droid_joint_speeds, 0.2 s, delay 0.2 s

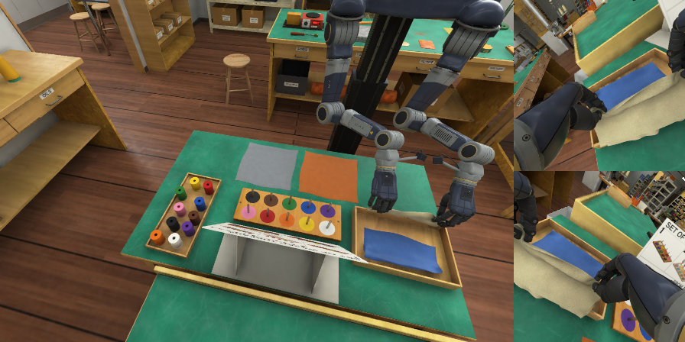R joints -17 27 -20 77 -13 -65 41, 564 33 112, 10 12 -99, 99 0 10, 0, tips 18 44 122, 20 59 126, 3 56 125, -12 51 122, -28 52 109. L joints -29 24 47 88 3 -66 -21, 572 209 115, 10 -12 -99, -99 1 -10, 0, tips 10 -51 120, 23 -54 125, 3 -60 127, -13 -50 122, -28 -52 109. Torso joints 674. Base. Camera 1085 -312 836, -62 -13 -77, -21 98 0

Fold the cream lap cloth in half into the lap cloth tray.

[0.01, 0.22, 0.04, -0.39, 0.07, 0.19, -0.04, 1.00, 0.000, 0.000, 0.000, 0.000, 0.000, 0.000, 0.000, 0.000, 0.000, 0.000, 0.000, 0.000, 0.000, 0.000, 0.000, 0.17, 0.24, -0.07, -0.38, -0.09, 0.16, -0.08, 1.00, 0.000, 0.000, 0.000, 0.000, 0.000, 0.000, 0.000, 0.000, 0.000, 0.000, 0.000, 0.000, 0.000, 0.000, 0.000, 0.000, 0.000, 0.000, 0.00]
